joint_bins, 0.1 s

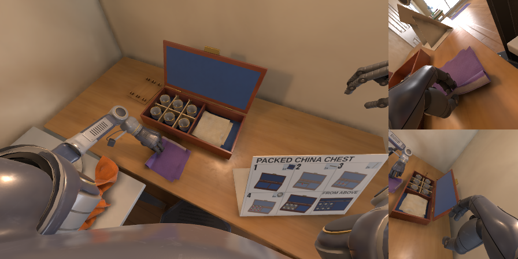R joints 62 66 -20 86 93 -115 -38, 428 -360 1198, 15 21 -97, 55 79 26, 42, tips 15 18 125, 24 75 125, 6 75 125, -10 40 66, -21 39 60. L joints 73 52 -101 72 103 -81 -108, 360 238 796, -4 -17 -98, 26 95 -18, 0, tips 16 -45 119, 23 -60 124, 6 -59 122, -10 -40 61, -21 -40 55. Torso joints 631. Base. Head 9 59. Camera 100 10 1477, 51 8 -86, 16 -99 0

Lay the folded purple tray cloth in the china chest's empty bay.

128 128 128 128 128 128 128 111 128 128 128 128 128 128 128 128 128 128 128 128 128 128 128 128 127 129 126 130 127 126 0 128 127 128 128 129 128 128 129 128 128 128 127 128 128 127 128 128 128 128 128 128
